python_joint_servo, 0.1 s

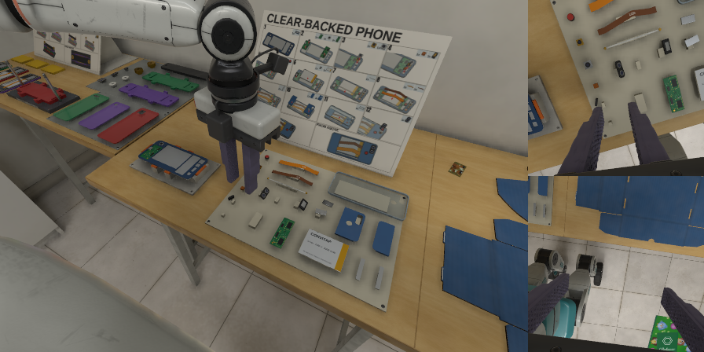R joints 170 57 -123 107 -41 115 -132, 279 -304 1199, 0 0 -100, 0 -100 0, 128. L joints 121 50 -117 114 106 -81 48, 411 229 936, 0 1 -100, -18 -98 -1, 35. Torso joints 316. Base. Head 28 46. Camera 141 38 1286, 61 33 -72, 47 -88 0
right.servo_j([2.961, 1.001, -2.138, 1.860, -0.721, 2.012, -2.298])
right.gripper.move(0.128)
left.servo_j([2.104, 0.877, -2.038, 1.994, 1.852, -1.405, 0.839])
left.gripper.move(0.035)
torso.move(0.316)
base.move(0.000, 0.000, 0.000)
head.move(0.489, 0.801)

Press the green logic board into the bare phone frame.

right.servo_j([2.961, 1.003, -2.139, 1.861, -0.722, 2.011, -2.298])
left.servo_j([2.083, 0.743, -2.005, 2.018, 1.878, -1.355, 1.054])
